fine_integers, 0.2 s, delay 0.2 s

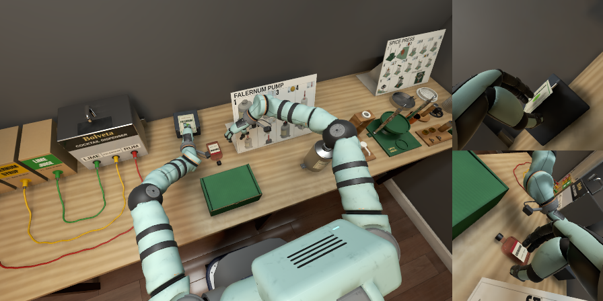R 586 -95 1018, -1 0 -100, 8 100 0, 35, tips 13 16 104, 18 64 105, 4 63 105. L 719 87 962, 65 -7 -76, -76 8 -65, 29, tips 12 -18 105, 18 -60 106, 3 -60 106. Base. Camera 119 149 1797, 47 -20 -86, -33 -94 5
58644,-9539,101772,-1260,-31331,54,3515,1286,1563,10421,1773,6370,10505,378,6306,10500,71913,8687,96245,-17231,19202,-7120,2924,1232,-1840,10459,1754,-6023,10555,308,-6027,10552,0,0,0

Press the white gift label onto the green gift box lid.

58658,-9572,101727,-1253,-31313,52,3556,1242,1516,10440,1775,6411,10519,377,6327,10505,72627,8563,95967,-17198,19165,-7198,2963,1242,-1829,10460,1751,-6078,10585,309,-6043,10566,-10,-4,-1
